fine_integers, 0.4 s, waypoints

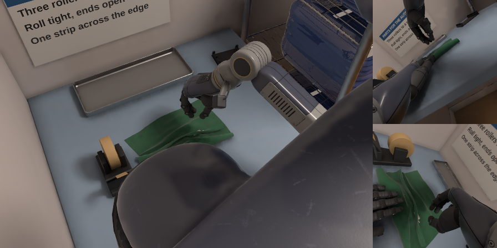R 497 -13 914, 1 1 -100, 78 63 1, 12, tips 15 34 123, 24 61 125, 6 61 125, -10 40 66, -22 39 59. L 358 46 809, 45 0 -90, -90 0 -45, 30, tips 55 -104 74, 27 -144 97, 4 -154 102, -18 -145 97, -40 -123 85. Base. Camera -54 265 1643, 57 -25 -78, -44 -90 -3
49706,-1319,91364,13569,28303,159,1217,1533,3373,12333,2383,6053,12484,639,6127,12475,-980,4020,6591,-2160,3945,5921,35799,4573,80941,-19624,19696,-4650,2952,5529,-10409,7441,2695,-14366,9686,432,-15356,10192,-1762,-14472,9723,-4016,-12297,8477,0,0,0

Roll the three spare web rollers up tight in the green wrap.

48478,-2374,91050,16380,26687,223,1626,1534,3157,12389,2417,6186,12504,590,6266,12501,-985,4050,6587,-2141,3947,5916,35811,4575,80874,-19654,19730,-4606,2883,5523,-10419,7434,2676,-14361,9654,507,-15209,10352,-1746,-14494,9741,-3997,-12229,8566,-14,-12,0
